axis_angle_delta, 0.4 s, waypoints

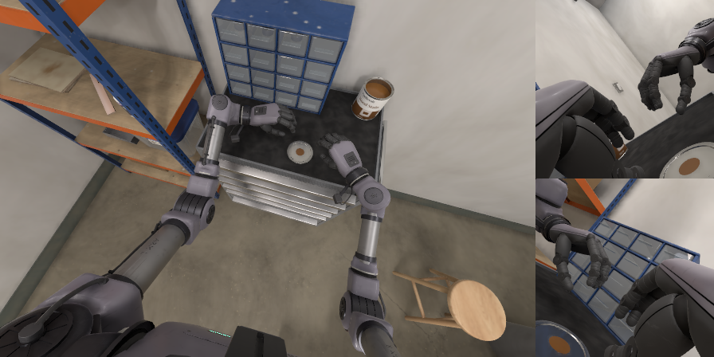R 571 -89 1037, 55 45 -71, 55 45 71, 30, tips 15 24 125, 22 69 126, 5 69 125, -13 70 122, -33 70 110. L 618 41 1038, 13 -69 -71, -13 69 -71, 30, tips 15 -24 124, 22 -69 125, 5 -70 125, -13 -70 122, -33 -71 110. Base. Camera 214 13 1599, 35 9 -93, 24 -97 0

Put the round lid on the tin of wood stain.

right position: 0.2 0.7 -2.7; thumb: 0.0 0.0 0.0; index: 0.0 0.1 0.0; middle: 0.0 0.0 0.0; ring: 0.0 0.1 0.0; little: 0.0 0.0 0.0
left position: -0.2 -0.6 -2.8; rotation: 0.22 0.48 0.85 0.1; thumb: 0.0 0.0 0.0; index: 0.0 0.0 0.0; middle: 0.0 0.0 0.0; ring: 0.0 0.0 0.0; little: 0.0 0.0 0.0
base: 0.0 0.0 0.0
